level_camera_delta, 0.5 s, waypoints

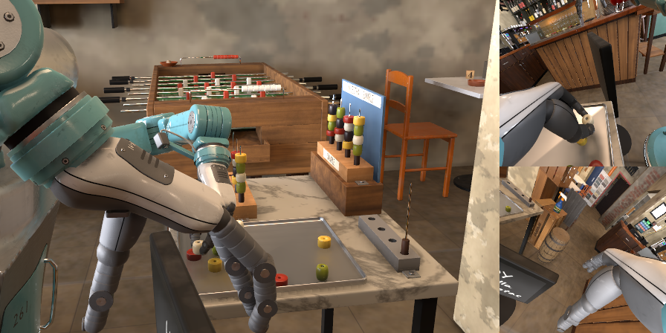R -56 215 319, 0 100 0, 100 0 9, 96, tips 15 -12 123, 21 106 124, 4 106 125. L -85 385 764, -30 93 -22, -58 0 81, 6, tips 15 -30 124, 16 -59 125, 7 -44 65. Base. Camera 447, 0 31 95, 100 1 0

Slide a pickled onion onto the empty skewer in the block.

R500500500 L513445619500464501494t502487496i502514495m500499498
